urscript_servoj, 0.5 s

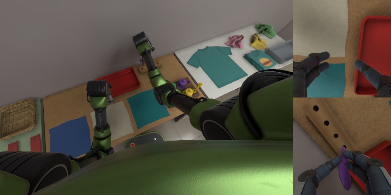R joints -10 34 78 -20 -77 -150, 716 -146 138, 1 0 -100, -93 37 -1, 2, tips 0 -10 145, 12 10 146, -12 8 146. L joints -17 -2 134 -14 -93 -164, 444 140 152, 0 0 -100, 100 9 0, 50, tips 0 34 146, 12 -33 146, -12 -33 146. Torso joints 612. Base. Camera 93 -14 795, 40 -10 -91, -25 -97 0
servoj([-0.1739, 0.6012, 1.3639, -0.3499, -1.3478, -2.6207]) # right
rq_move(251) # right
set_thumb([0.000, -0.010, 0.145]) # right
set_index([0.012, 0.010, 0.146]) # right
set_middle([-0.012, 0.008, 0.146]) # right
servoj([-0.2910, -0.0436, 2.3398, -0.2416, -1.6287, -2.8550]) # left
rq_move(154) # left
set_thumb([0.000, 0.034, 0.146]) # left
set_index([0.012, -0.033, 0.146]) # left
set_middle([-0.012, -0.033, 0.146]) # left
set_torso([0.612])
set_base([0.000, 0.000, 0.0000])

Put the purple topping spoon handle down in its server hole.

servoj([-0.0395, 0.5015, 1.5509, -0.3811, -1.4567, -2.6058]) # right
rq_move(255) # right
set_thumb([0.000, -0.002, 0.141]) # right
set_index([0.012, 0.002, 0.143]) # right
set_middle([-0.012, 0.002, 0.144]) # right
set_base([0.000, 0.000, 0.0003])
